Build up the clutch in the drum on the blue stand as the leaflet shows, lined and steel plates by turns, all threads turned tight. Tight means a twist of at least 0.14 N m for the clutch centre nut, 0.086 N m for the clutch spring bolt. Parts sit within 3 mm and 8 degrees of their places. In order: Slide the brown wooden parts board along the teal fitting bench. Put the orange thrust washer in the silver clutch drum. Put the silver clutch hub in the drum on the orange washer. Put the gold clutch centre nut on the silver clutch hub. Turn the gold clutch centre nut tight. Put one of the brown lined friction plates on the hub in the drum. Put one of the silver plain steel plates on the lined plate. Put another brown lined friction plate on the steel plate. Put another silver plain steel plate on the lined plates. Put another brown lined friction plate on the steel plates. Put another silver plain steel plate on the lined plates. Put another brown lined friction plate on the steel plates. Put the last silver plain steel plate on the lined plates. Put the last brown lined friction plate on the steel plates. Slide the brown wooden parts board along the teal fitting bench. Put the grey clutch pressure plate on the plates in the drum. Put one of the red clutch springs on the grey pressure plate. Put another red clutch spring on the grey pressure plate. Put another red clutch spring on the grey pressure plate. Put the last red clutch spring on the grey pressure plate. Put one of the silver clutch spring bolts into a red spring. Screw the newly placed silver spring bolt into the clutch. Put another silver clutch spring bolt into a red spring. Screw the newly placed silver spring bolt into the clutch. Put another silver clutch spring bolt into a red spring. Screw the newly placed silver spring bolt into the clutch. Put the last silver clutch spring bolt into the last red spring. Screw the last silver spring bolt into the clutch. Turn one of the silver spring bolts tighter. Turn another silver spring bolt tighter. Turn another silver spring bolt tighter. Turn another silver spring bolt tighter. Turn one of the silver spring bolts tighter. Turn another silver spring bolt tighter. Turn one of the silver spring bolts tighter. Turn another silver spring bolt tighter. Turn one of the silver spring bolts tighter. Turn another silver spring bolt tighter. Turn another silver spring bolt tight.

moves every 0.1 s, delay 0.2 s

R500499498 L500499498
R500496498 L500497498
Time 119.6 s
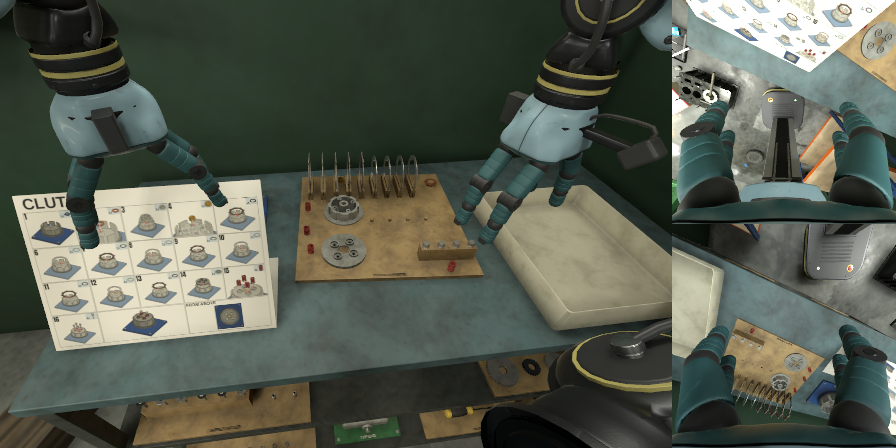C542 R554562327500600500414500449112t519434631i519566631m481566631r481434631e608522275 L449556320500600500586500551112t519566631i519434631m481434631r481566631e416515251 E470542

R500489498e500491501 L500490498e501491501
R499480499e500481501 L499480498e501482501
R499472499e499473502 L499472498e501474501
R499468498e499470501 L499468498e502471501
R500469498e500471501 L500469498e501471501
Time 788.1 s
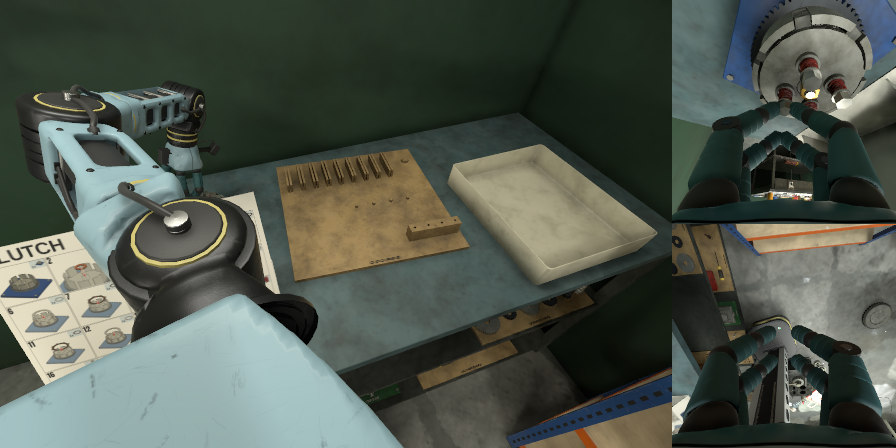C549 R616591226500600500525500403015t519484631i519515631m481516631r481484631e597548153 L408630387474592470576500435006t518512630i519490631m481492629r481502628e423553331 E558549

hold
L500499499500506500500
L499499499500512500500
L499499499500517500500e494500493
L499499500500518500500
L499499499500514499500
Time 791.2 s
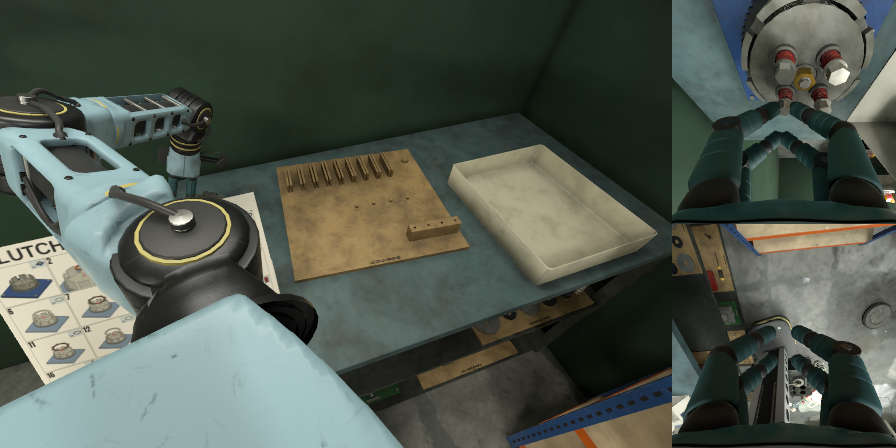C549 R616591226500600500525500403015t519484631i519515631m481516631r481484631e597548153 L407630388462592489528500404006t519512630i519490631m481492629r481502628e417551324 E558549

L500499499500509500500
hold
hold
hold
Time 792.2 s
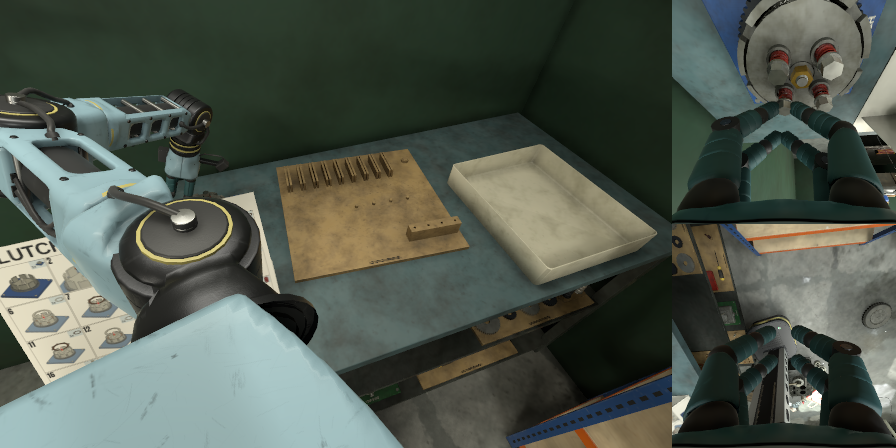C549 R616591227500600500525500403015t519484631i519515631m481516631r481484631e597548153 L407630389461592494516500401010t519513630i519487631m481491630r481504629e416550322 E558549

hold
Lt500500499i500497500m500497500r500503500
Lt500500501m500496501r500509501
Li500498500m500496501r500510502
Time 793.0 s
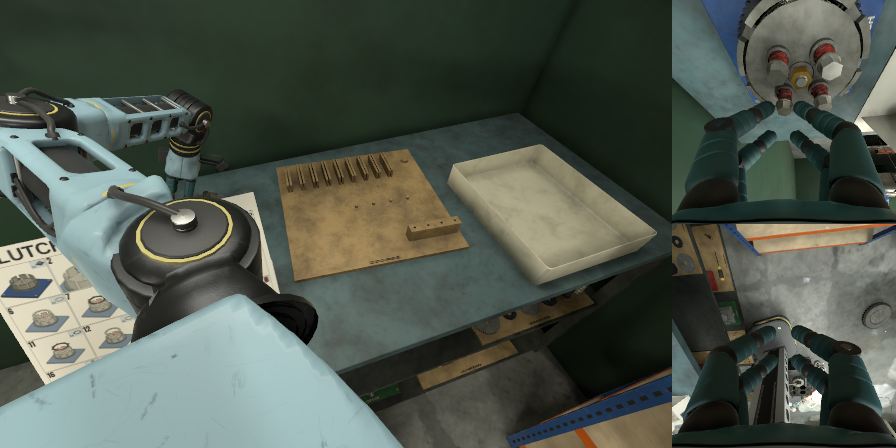C549 R616591227500600500525500403015t519484631i519515631m481516631r481484631e597548153 L407630389461592494516500401019t519518631i519482631m481483631r481516631e416550322 E558549

Lm500499500
hold
L500499497500488500500
L500499495500467500500e510507515
L501500494500446500500e517511524
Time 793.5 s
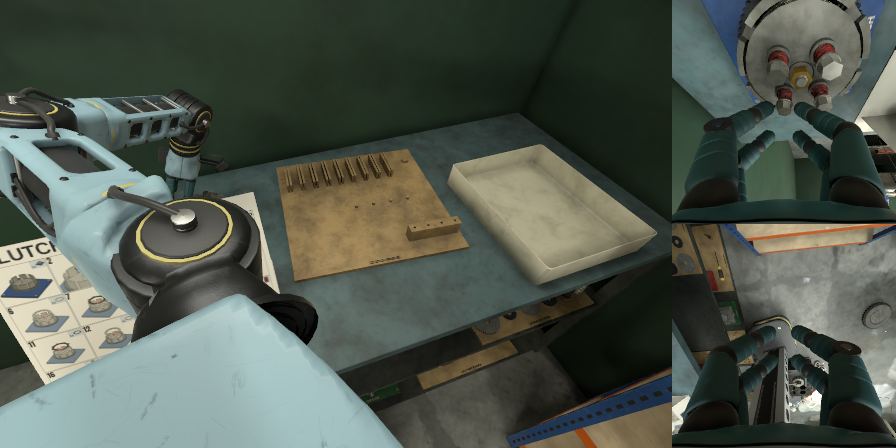C549 R616591227500600500525500403015t519484631i519515631m481516631r481484631e597548153 L407630389461592493518500402020t518518631i519482631m481482631r481518631e416550323 E558549

Re500502499 L503500494500433500500e522514527
L505499495500428500500t500495500i500505500m500504500r500496500e524514526
L506498495500426500500e524513525
L505498496500437500500i500505500m500504500r500496500
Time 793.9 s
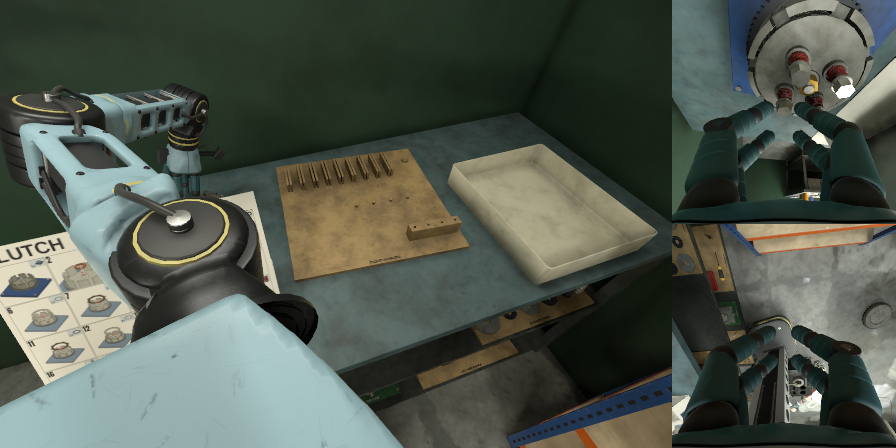C549 R615591227500600500525500403015t519484631i519515631m481516631r481484631e597548153 L408630387473592472572500431019t518518631i519482631m481482631r481518631e422553330 E558549

L504498497500459501500t500501500i500505500m500504500r500496500
L502498499500479501500i500501500m500504500r500496500
Lm500504501r500496501
Lm500504500r500496500
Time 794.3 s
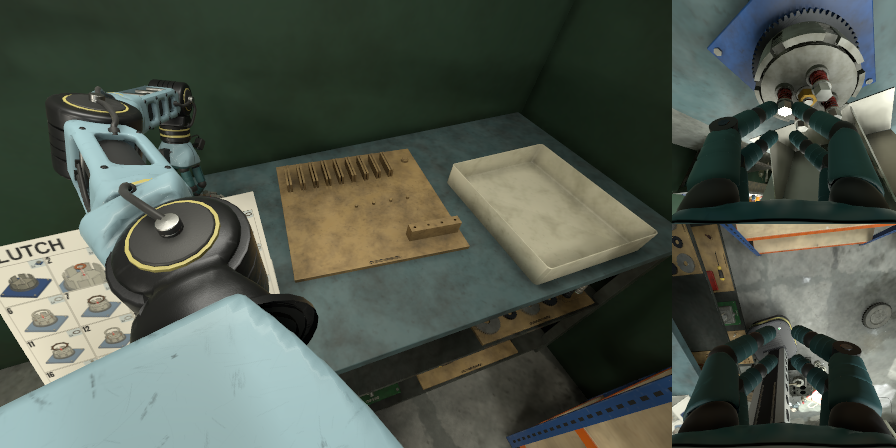C549 R615591226501600500525500403015t519484631i519515631m481516631r481484631e597548153 L409629386491592462598500478013t518516631i519486632m481487631r481513631e427556335 E558549

Lm500504500r500495500
Lm500505500r500495500
Lm500505500r500495500
Lt500499500i500502499m500503500r500498500
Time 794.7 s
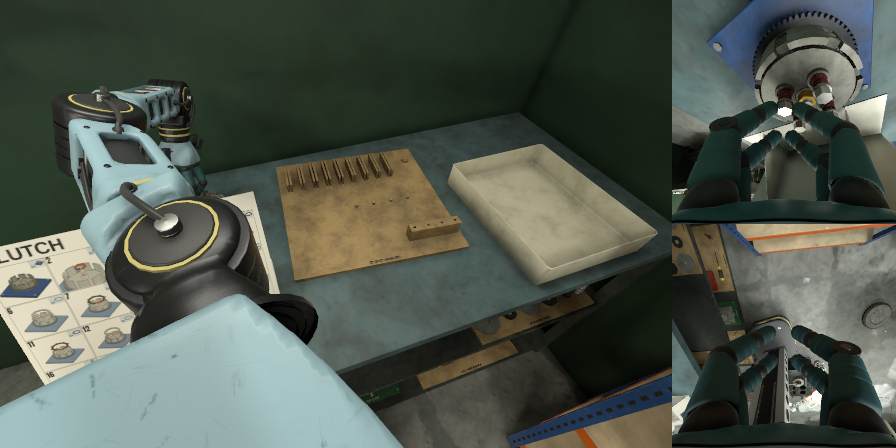C549 R615591226500600500525500403015t519484631i519515631m481516631r481484631e597548153 L410629386492592461598500480014t518516631i519486632m481491631r481508631e427556335 E558549

Lt500490496i500515493m500512493r500487493
Lt500482492i500528485m500524484r500475484
Lt500485493i500523488m500521487r500479487
Lt500486494i500523488m500521487r500478487
Lt500485494i500524488m500522487r500477486
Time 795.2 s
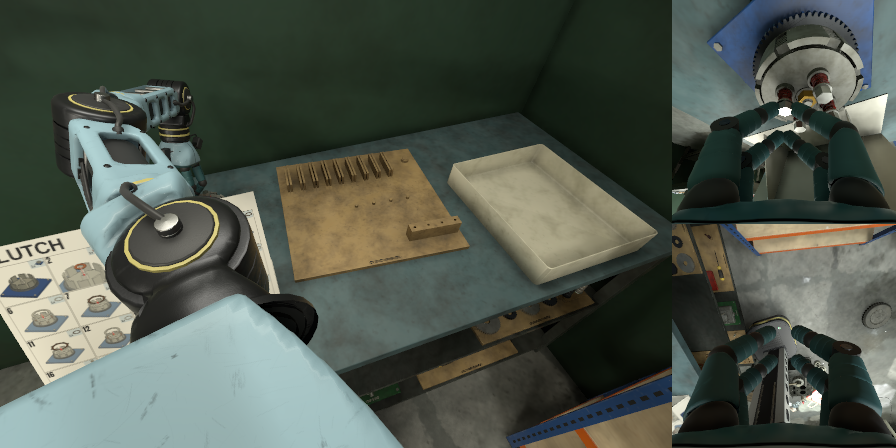C549 R616591226500600500525500403015t519484631i519515631m481516631r481484631e597548153 L410629386492592461598500480007t518513630i519490630m481495630r481505630e427556335 E558549

Lt500485493i500525487m500523486r500476485
Lt500484493i500526486m500524485r500475484
Lt500483492i500527484m500525484r500474483
Li500528483m500526482r500473482
L500499499501503500500t500482491m500527482r500473481
L499499499501508500500
L499499499500513499500
L498499499500516499500t501481491i500530481m500528481r500472480
L499499499500515500500
L499499499t500479489i500533478m500531477r500469477
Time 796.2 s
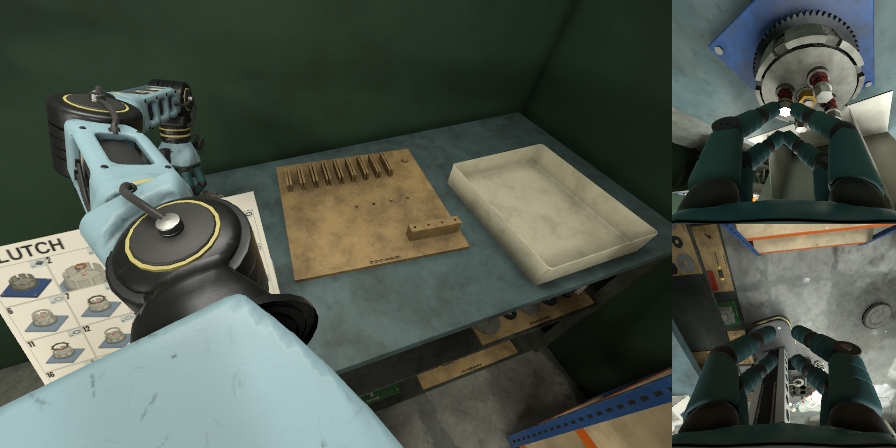C549 R616591227500600500525500403015t519484631i519515631m481516631r481484631e597548153 L409629386489592463596500472007t518512630i519490630m481495630r481505630e426555334 E558549

hold
hold
hold
hold
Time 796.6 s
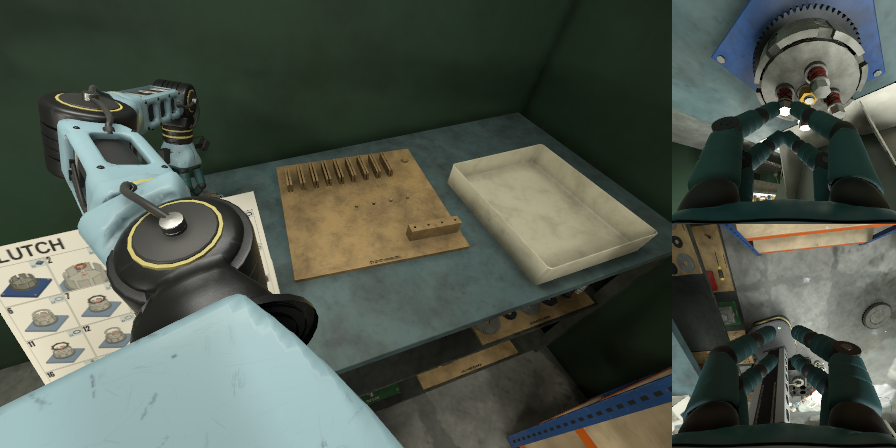C549 R616591227500600500525500403015t519484631i519515631m481516631r481484631e597548153 L409629386485592464593500462006t519512630i519490630m481495630r481505630e425555334 E558549

L499499499500505499500
L499499499500510500500
L499499499500513500500
L499499499500514500500
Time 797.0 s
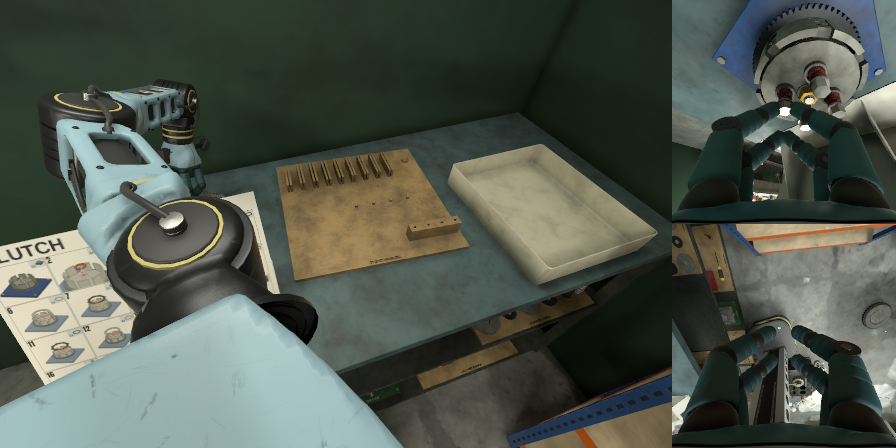C549 R616591227500600500525500403015t519484631i519515631m481516631r481484631e597548153 L409629386484592464591500459006t519512630i519490630m481495630r481505630e425554333 E558549

L499499499500511500500
hold
hold
hold
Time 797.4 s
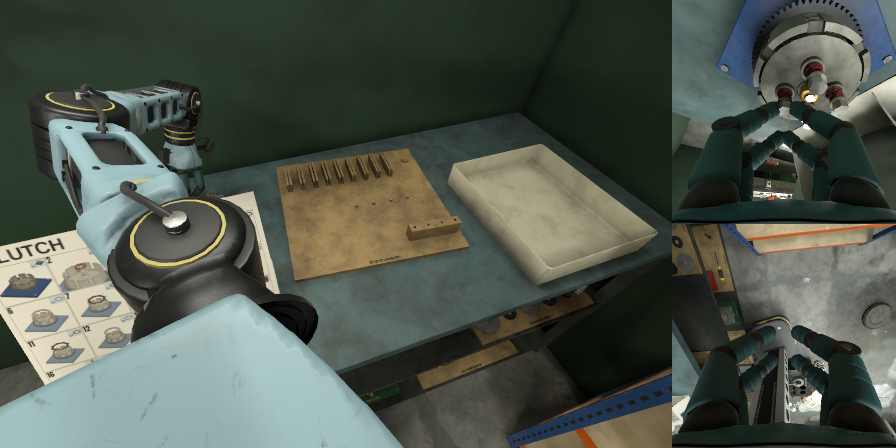C549 R616591227500600500525500403015t519484631i519515631m481516631r481484631e597548153 L408629386479592467585501448007t520512629i519489631m481495630r481505630e424554332 E558549

Lt499480490i501534477
hold
Lt499485493i501527484m500524484r500475484
Lt499495498i500510496m500509496r500491496
L500498499t500501500i500499500m500499500r500501500
Lt500503500i500497500m500497500r500503500
Lt500505500i500495500m500495500r500505500
Lt499507501i500495500m500490500r500510500
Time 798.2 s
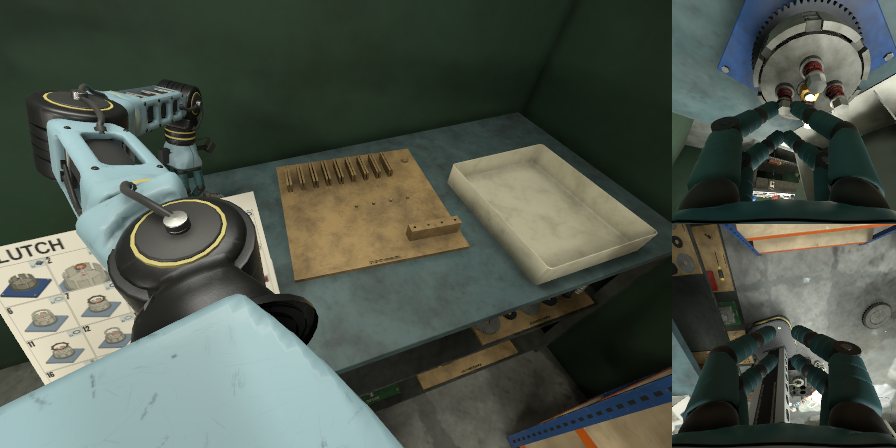C549 R615591227500600500525500403015t519484631i519515631m481516631r481484631e597548153 L408629386479592467585500447011t520514630i519487631m481493630r481507631e424553332 E558549

L500498498t499506501i500495499r500510500
L500491498500499500500t499501501i500497500m500492501
L503484497500497499500i500499500
L513482491500490499500r500502500e492499490
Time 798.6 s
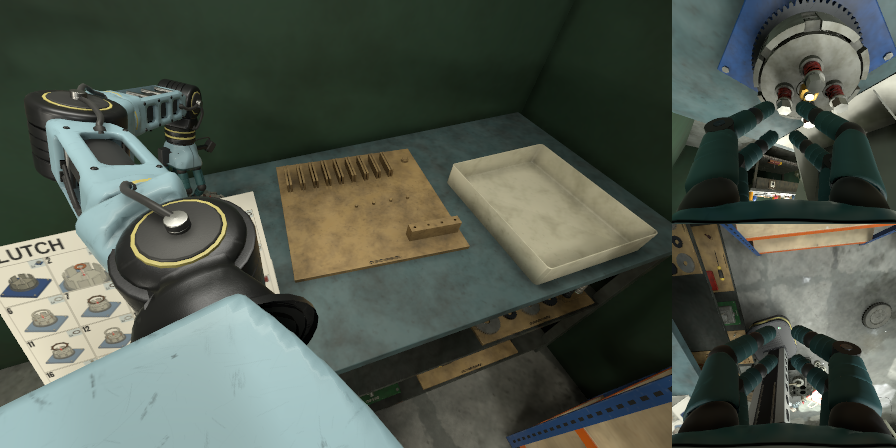C549 R615591226500600500525500403015t519484631i519515631m481516631r481484631e597548153 L409628386479592467585500447022t519520631i519481631m481483631r481517631e424553332 E558549

L525485485501483499500
L534494481500477500500
L536503480500475500500
L528512484499480500500
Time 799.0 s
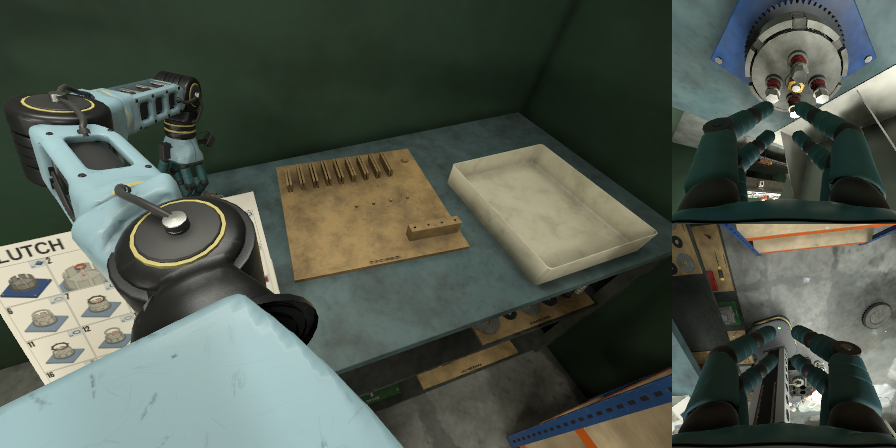C549 R615591226500600500525500403015t519484631i519515631m481516631r481484631e597548153 L414624383484592465591500459021t519518631i519481631m481482631r481518631e421553328 E558549

L517517489
L508514494
hold
hold
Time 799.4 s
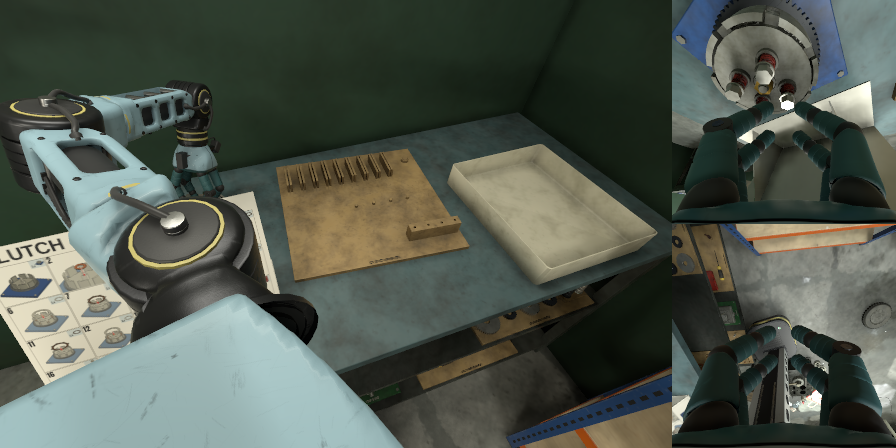C549 R615591227500600500525500403015t519484631i519515631m481516631r481484631e597548153 L422629379490592462597501475021t519518631i519481631m481482631r481518631e420553328 E558549

hold
hold
L500500499500498500500t500496500i500505500m500505500r500496500
L500500499500496500500
Lt500496500i500505500m500505500
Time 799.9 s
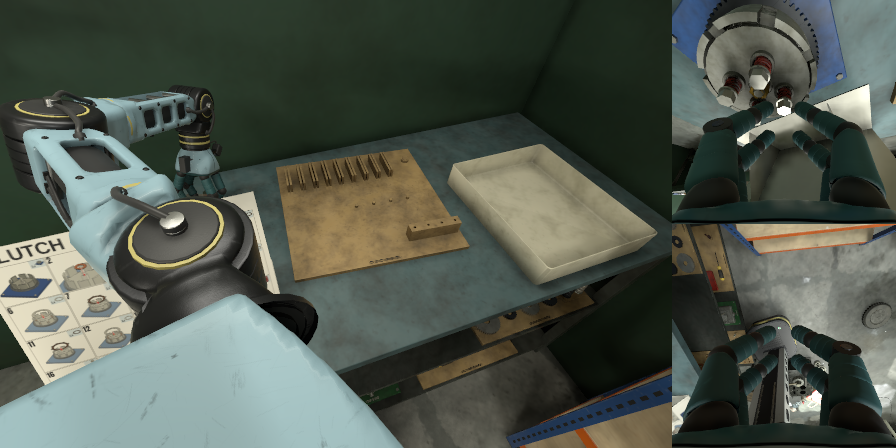C549 R615591227500600500525500403015t519484631i519515631m481516631r481484631e597548153 L422629379491592462597500476020t519518631i519482631m481482631r481517631e420554328 E558549

Lt500496500i500505500m500505500r500496500
Lt500498501i500501500m500505500r500496501
Lt500501501m500505500
Lt500502500m500505500r500496501
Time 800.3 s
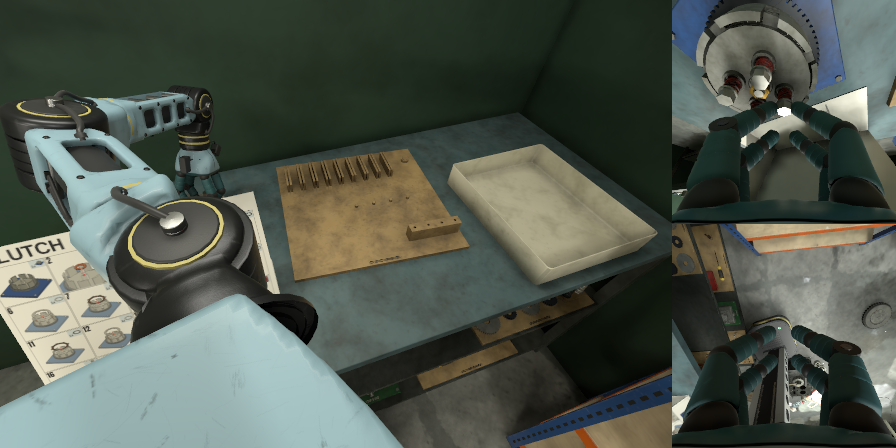C549 R615591227500600500525500403015t519484631i519515631m481516631r481484631e597548153 L422629379492592462598500479012t519514631i519486632m481488631r481513631e420554328 E558549

Lm500505500r500495500
Lm500505500r500494500
Lt500495499i500506498m500505498r500494498
Lt500493498i500510497m500507496r500492496
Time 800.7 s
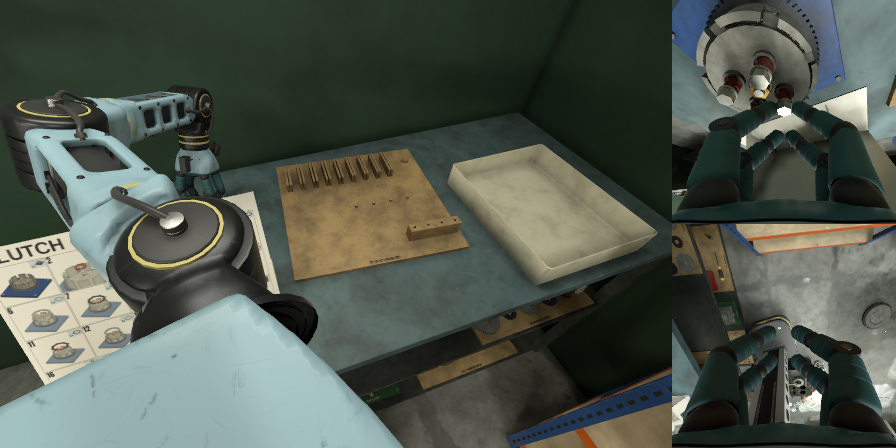C549 R615591227500600500525500403015t519484631i519515631m481516631r481484631e597548153 L422630379492592462598500479014t519516631i519486631m481494631r481508632e420554328 E558549

Lt500493498m500508496
Lt500494498i500509497r500492496
hold
Li500509496
Lt500494498i500511496m500509496r500491496
Lt500493497i500512495m500510495r500490495
L500500499500501500500t500492497i500513494m500511494r500489494
L499500499500505500500t500491497i500514494m500513494r500487494
L499500500500511500500i500516493m500514493r500486493
L498500500500515500500t500490496i500517492m500515492r500485492
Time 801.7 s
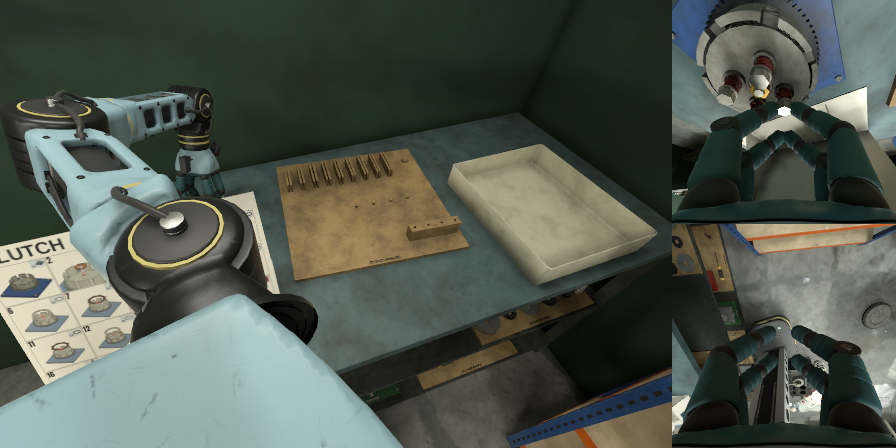C549 R616591227500600500525500403015t519484631i519515631m481516631r481484631e597548153 L422630379492592462598500479008t519513631i519488631m481495630r481506630e420554328 E558549

L498500500500516500500i500518492m500516492r500484492e499501498
L499500500500512500500t500489495i500519491m500517491r500483491
Lt500488495i500520490m500518490r500482490
Lt500487494i500521489m500519489r500481489
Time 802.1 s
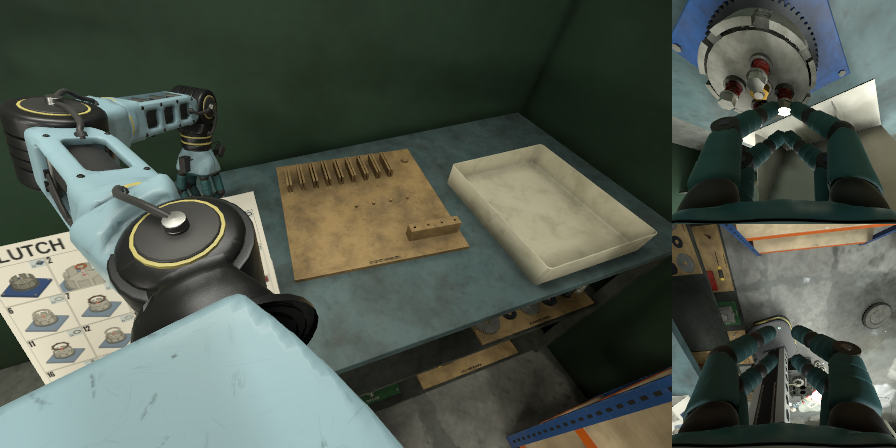C549 R615591227500600500525500403015t519484631i519515631m481516631r481484631e597548154 L422629380486592463594500465008t519512631i519488631m481495630r481506630e420553328 E558549

Li500522488m500520488r500479488
Lt500486493i500524487m500521487
Lt500485493i500525487m500522486r500477487
L499500499500502500500i500526486m500523486r500476486
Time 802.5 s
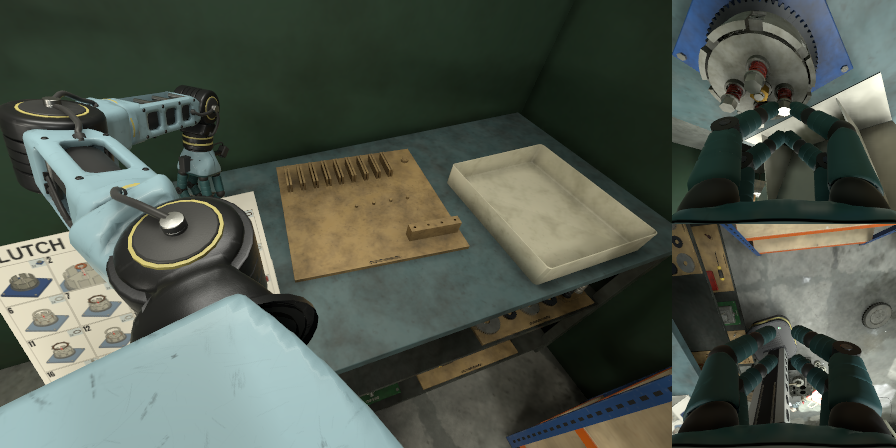C549 R616591227500600500525500403015t519484631i519515631m481516631r481484631e597548154 L421630380484592464592500461007t519512630i519488631m481496630r481506630e420554328 E558549

L499499499500508500500t500484493i500527485m500524485r500475485
L498499500500515500500t500483492i500528484m500525484r500474484
L498499500500520499500t500482491i500529483m500526483r500474483
L498499500500522499500i500530482m500527482r500473482
L499499500500517500500t500481490i500531481m500528481r500472481
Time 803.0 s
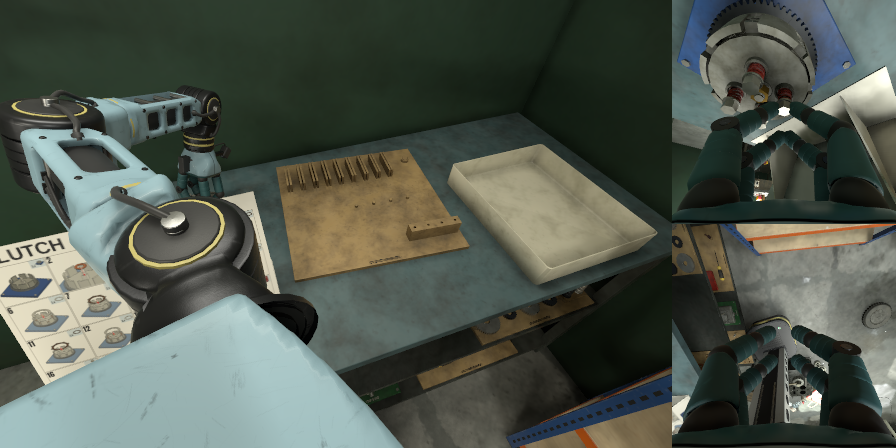C549 R616591227500600500525500403015t519484631i519515631m481516631r481484631e597548153 L421629380480592466587500450007t519512630i519489631m481496630r481506630e420553327 E558549

Lt499481491i500530482
Lt499480489i500532479m500530478r500470478
Lt499479489i500533478r500469478
Li500534477m500531477r500468477
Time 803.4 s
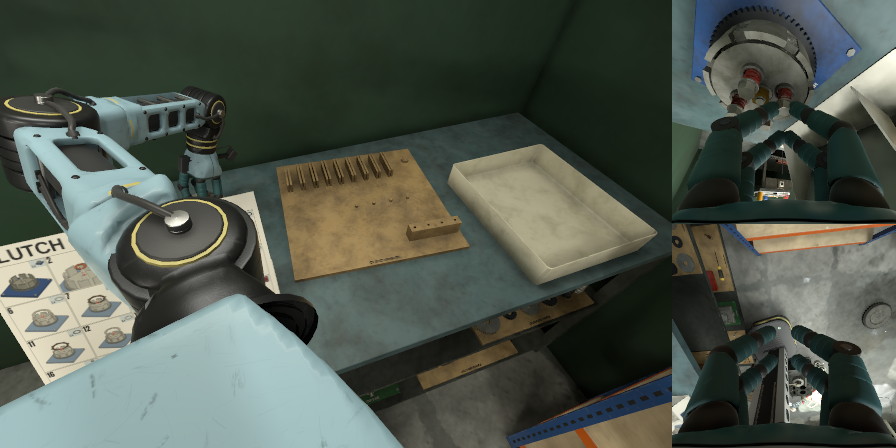C549 R616591227500600500525500403015t519484631i519515631m481516631r481484631e597548153 L421629380475592469579500439007t519511630i519489631m481496630r481506630e419552327 E558549

hold
L500499499501502499500
L499499500501507499500
L499499500500513499500
L499499500500518500500e496499496
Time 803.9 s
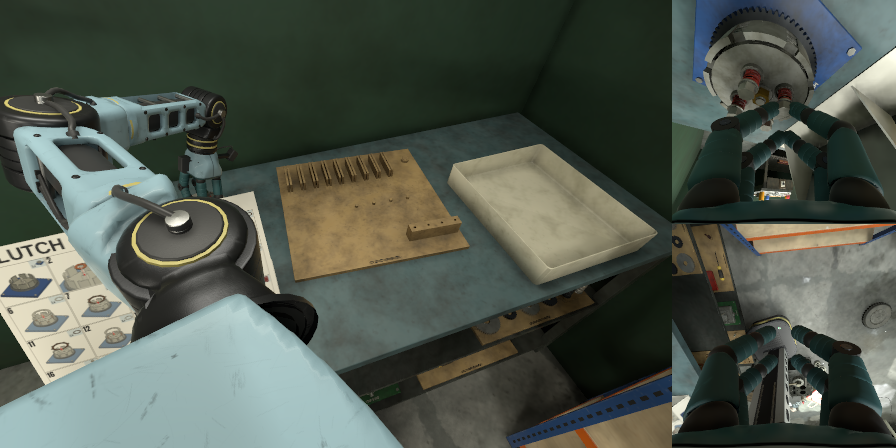C549 R616591227500600500525500403015t519484631i519515631m481516631r481484631e597548153 L421630380475592469578500438006t519511630i519489631m481496630r481506630e419552326 E558549

L499499500500520500500
L499499500500516500500
hold
hold
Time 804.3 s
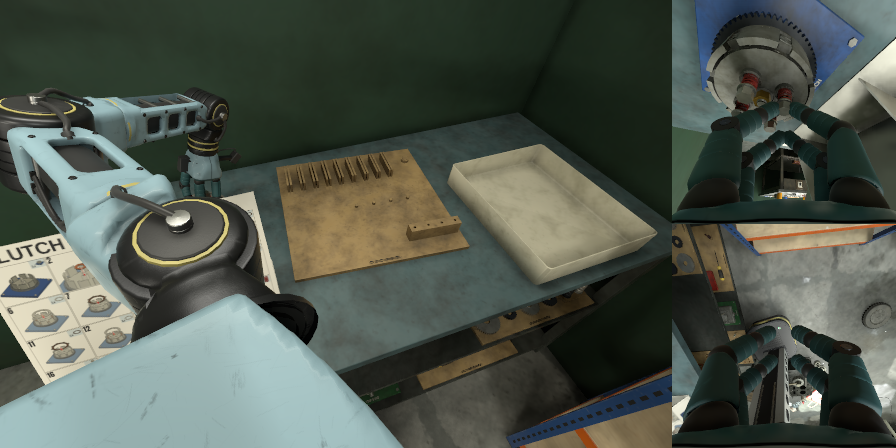C549 R616591227500600500525500403015t519484631i519515631m481516631r481484631e597548153 L420630380470592474566500425006t519511630i519489631m481496630r481506630e418552325 E558549

hold
hold
L500499499500506500500
L499499500500512500500
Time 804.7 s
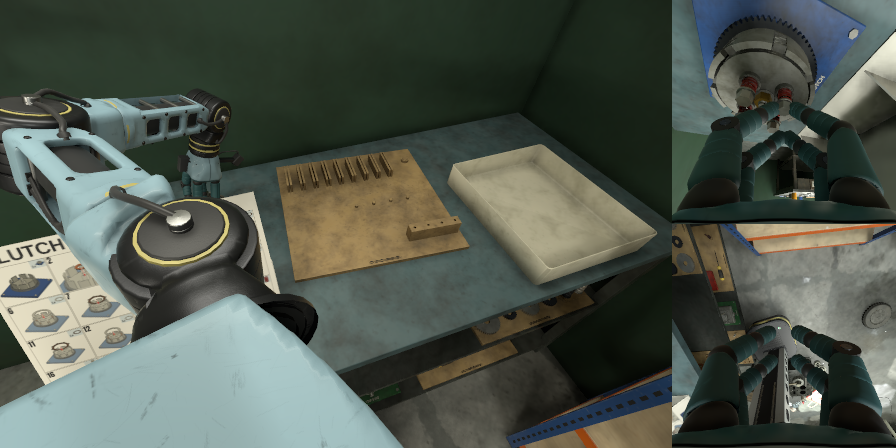C549 R616591227500600500525500403015t519484631i519515631m481516631r481484631e597548153 L420630381469592476562500421006t519511630i519489631m481496630r481506630e418551325 E558549

L499499500500517500500
L499499501500519500500
L499499500500514500500
hold
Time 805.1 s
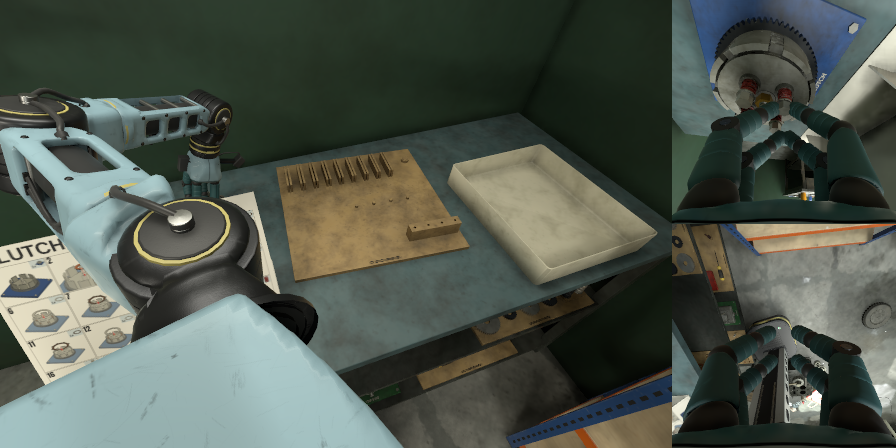C549 R616591227500600500525500403015t519484631i519515631m481516631r481484631e597548153 L420630381466592480552500415006t519511630i519489631m481496630r481506630e417550324 E558549

L500499499500504499500
Le499502499
hold
hold
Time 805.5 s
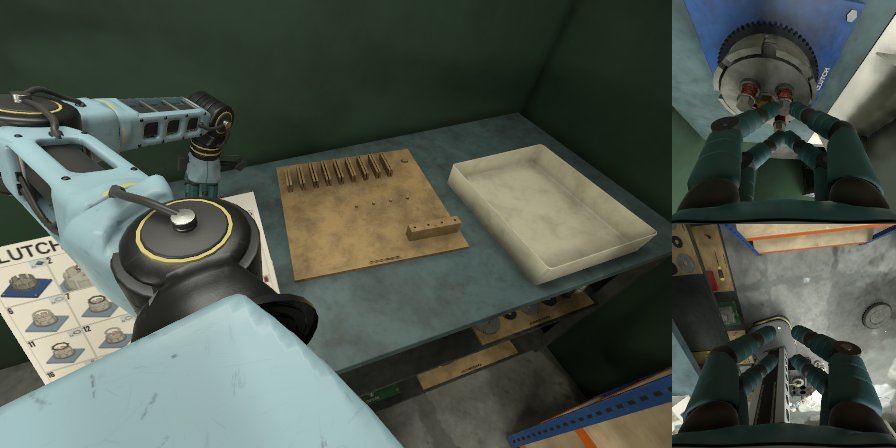C549 R616591227500600500525500403015t519484631i519515631m481516631r481484631e597548153 L419630381464592483543500410006t519511630i519489631m481496630r481506630e417550323 E558549

hold
L500499500500506500500
L500499500500512500500
L500499500500517500500
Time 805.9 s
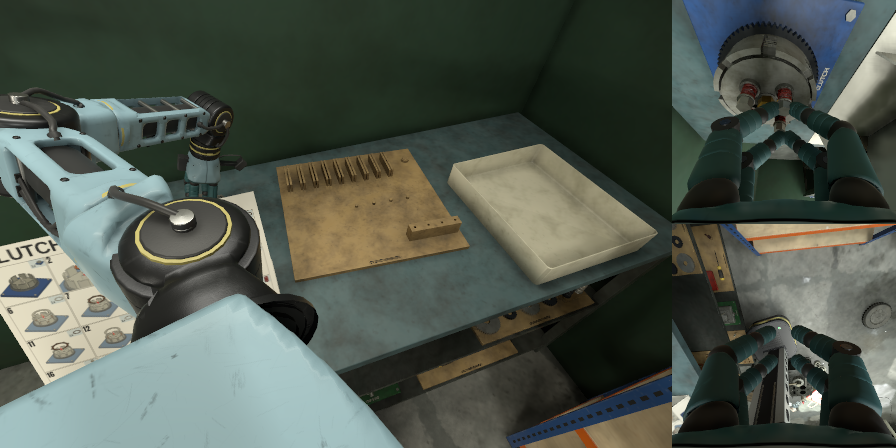C549 R616591227500600500525500403015t519484631i519515631m481516631r481484631e597548153 L420629381465592483542500409006t519511630i519489631m481496630r481506630e417550323 E558549

L499499501500518500500e495498492
L500499500500514500500
hold
hold
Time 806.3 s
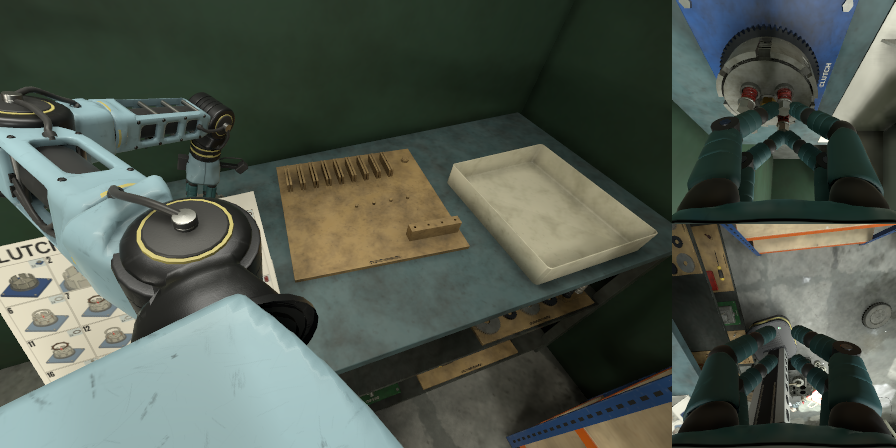C549 R616591227500600500525500403015t519484631i519515631m481516631r481484631e597548153 L419630382462592489528500404006t519511630i519489630m481496630r481506630e415549321 E558549

L500499499500502500500
hold
hold
L500499499500505500500
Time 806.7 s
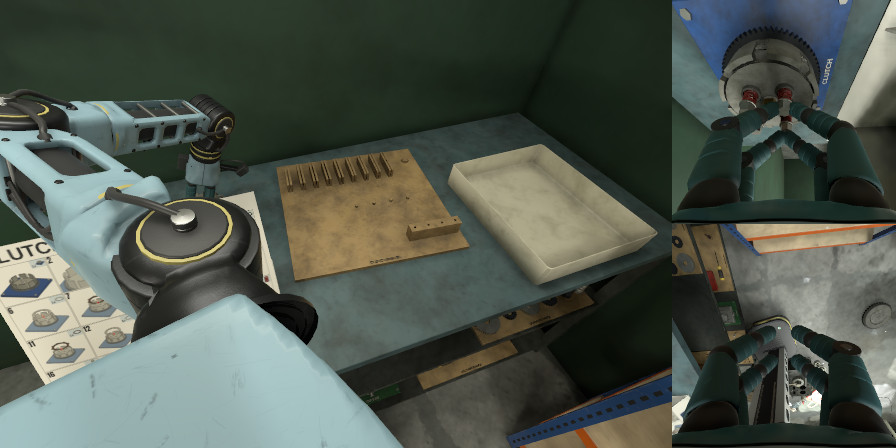C549 R616591227500600500525500403015t519484631i519515631m481516631r481484631e597548153 L419630382462592491523500403006t519511630i519489631m481496630r481506630e415549321 E558549

L500499500500510500500
L500499500500514500500
L500499500500515500500
L500499500500512500500
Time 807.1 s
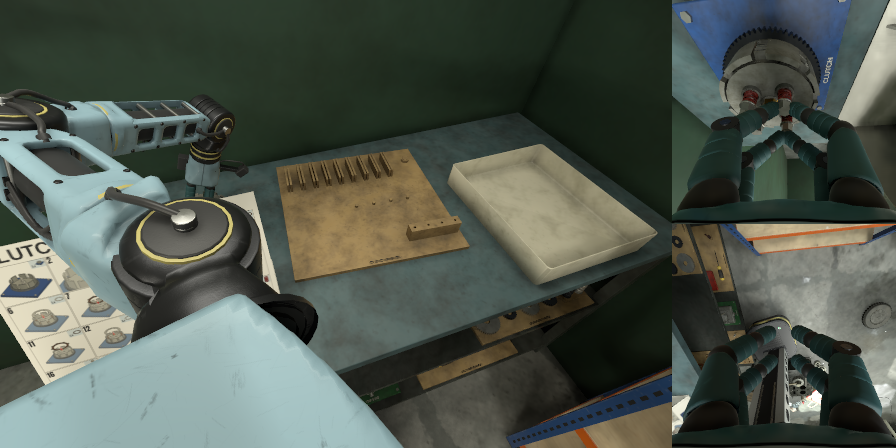C549 R616591227500600500525500403015t519484631i519515631m481516631r481484631e597548153 L419630382461592493518500402006t519511630i519489631m481496630r481506630e415549320 E558549

hold
hold
hold
hold
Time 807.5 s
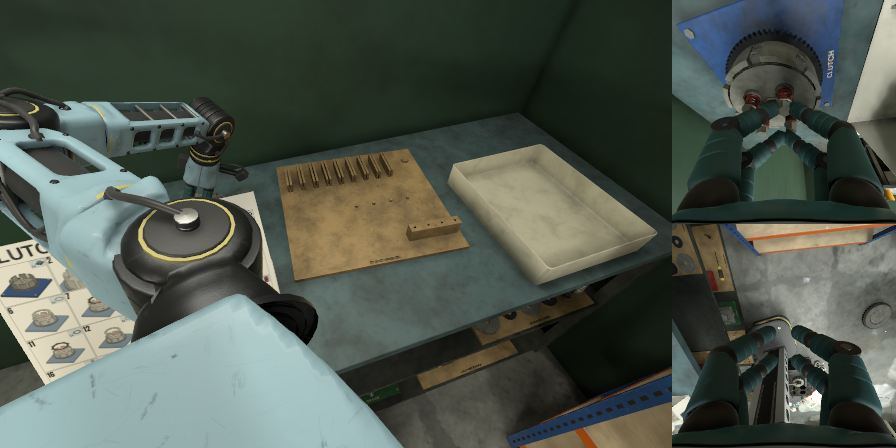C549 R616591227500600500525500403015t519484631i519515631m481516631r481484631e597548153 L419630383460592498506500400006t519511630i519489631m481496630r481506630e414548319 E558549

L500499499500506499500
L500500500500511499500e497500495
L500499500500515500500
L501499501500516500500
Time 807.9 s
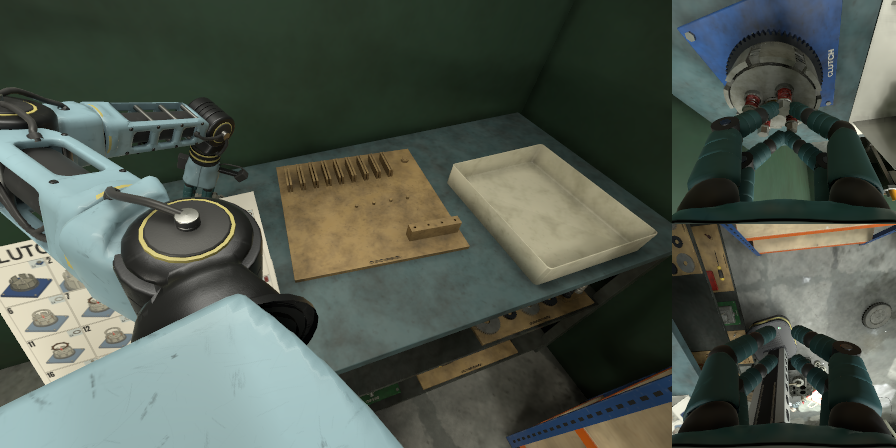C549 R616591227500600500525500403015t519484631i519515631m481516631r481484631e597548153 L419630383461592500502500400006t519511630i519489631m481496630r481506630e414548318 E558549

L500499500500513500500
hold
hold
hold
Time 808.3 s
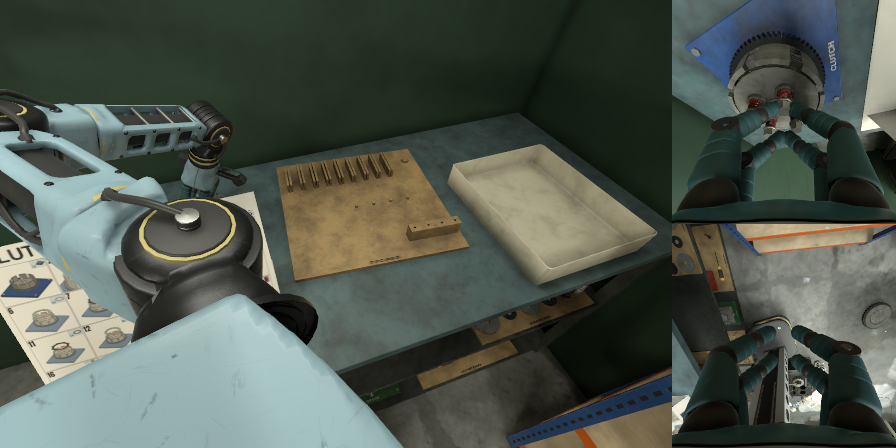C549 R616591227500600500525500403015t519484631i519515631m481516631r481484631e597548153 L419630384461592505487500401006t519511630i519489631m481496630r481506630e413547317 E558549

hold
L501499500500506500500
L501499500500511500500e497500494
L501499500500511500500
Li500535476
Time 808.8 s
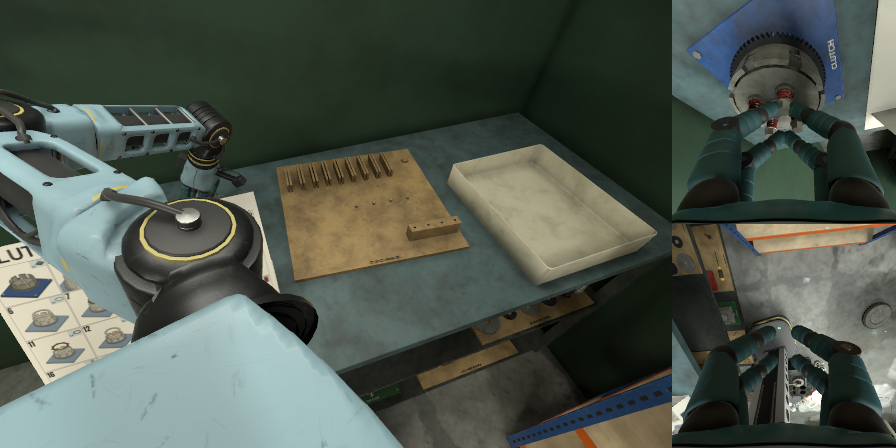C549 R616591227500600500525500403015t519484631i519515631m481516631r481484631e597548153 L419630384461592506484500401006t519511630i519489631m481496630r481506630e413547316 E558549

hold
hold
hold
Lt500484493i500528484m500525484r500475484
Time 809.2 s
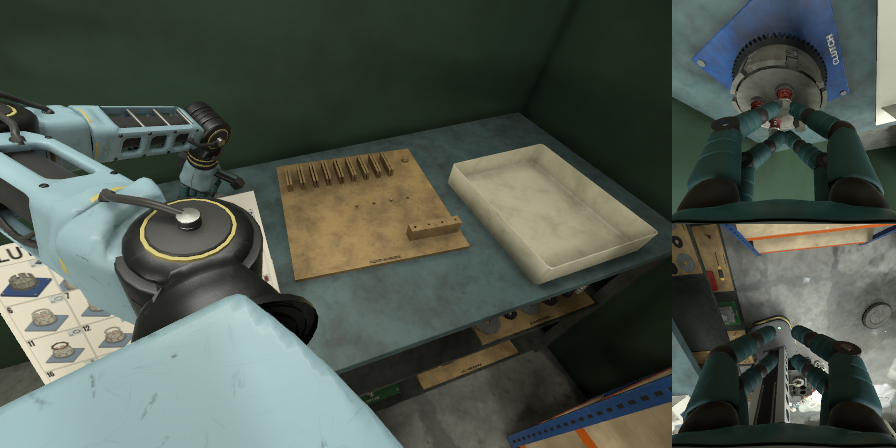C549 R616591227500600500525500403015t519484631i519515631m481516631r481484631e597548153 L419629384462592509476500403006t519511630i519489631m481496630r481506630e412547315 E558549

Lt500494498i500510496m500509496r500491496
Lt500501500i500499500m500499500r500501500
Lt500503500i500497500m500497500r500503500
L500500499t500505500i500495500m500495500r500505500
Lt499507500i500494500m500489500r500509500
Lt499507500m500489500r500509500
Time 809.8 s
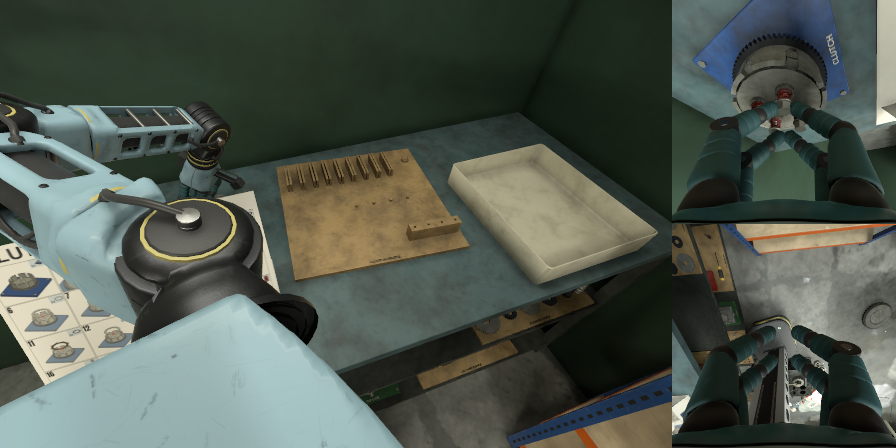C549 R616591227500600500525500403015t519484631i519515631m481516631r481484631e597548153 L419629384462592509476500403012t519514630i519486631m481493631r481508631e412547315 E558549

Lt499502501i500498500
Lr500506501
Lr500505501
Lr500504501
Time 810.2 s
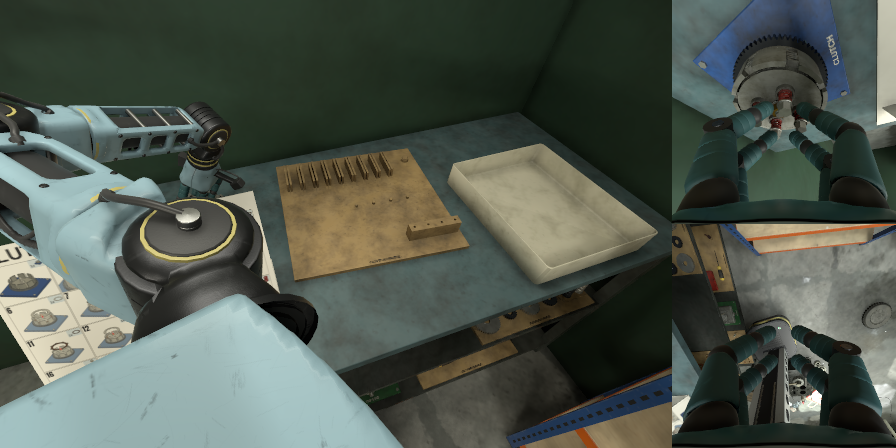C549 R616591227500600500525500403015t519484631i519515631m481516631r481484631e597548153 L419629384462592509476500403023t518520631i519481631m481483631r481516630e412547315 E558549

Lr500504501
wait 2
L499500497500482500500r500503501
L499500495500465500500e508508516
L499500494500450500500e511510520
